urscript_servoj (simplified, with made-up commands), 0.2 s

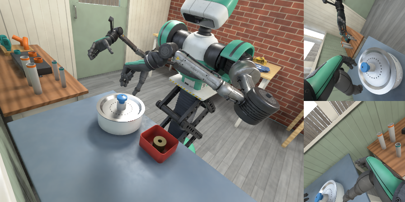R joints -6 38 41 125 -99 70 -120, 451 -337 216, 34 86 -38, 87 -45 -23, 96, tips 15 -12 123, 21 106 124, 4 106 125, -13 107 122, -28 104 102. L joints 85 44 -67 114 81 -64 -29, 494 24 204, 42 2 -91, -3 100 1, 61, tips 15 -9 124, 27 -87 126, 6 -84 125, -10 -40 66, -22 -39 60. Torso joints 236. Camera 821 488 533, -59 -59 -55, -77 62 16
right: servoj([-0.1085, 0.6692, 0.7079, 2.1836, -1.7266, 1.2287, -2.0888])
right: rq_move(0)
right: set_thumb([0.015, -0.012, 0.123])
right: set_index([0.021, 0.106, 0.124])
right: set_middle([0.004, 0.106, 0.125])
right: set_ring([-0.013, 0.107, 0.122])
right: set_little([-0.028, 0.104, 0.102])
left: servoj([1.4864, 0.7736, -1.1652, 1.9902, 1.4132, -1.1136, -0.5048])
left: rq_move(92)
left: set_thumb([0.015, -0.009, 0.124])
left: set_index([0.027, -0.087, 0.126])
left: set_middle([0.006, -0.084, 0.125])
left: set_ring([-0.010, -0.040, 0.066])
left: set_little([-0.022, -0.039, 0.060])
set_torso([0.236])

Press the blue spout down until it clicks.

right: servoj([-0.1089, 0.6690, 0.7056, 2.1834, -1.7286, 1.2274, -2.0884])
left: servoj([1.5154, 0.8566, -1.1035, 2.0831, 1.4879, -1.1714, -0.4826])
left: rq_move(95)
left: set_index([0.024, -0.084, 0.126])
left: set_middle([0.006, -0.085, 0.125])
left: set_ring([-0.010, -0.041, 0.066])
left: set_little([-0.021, -0.039, 0.060])
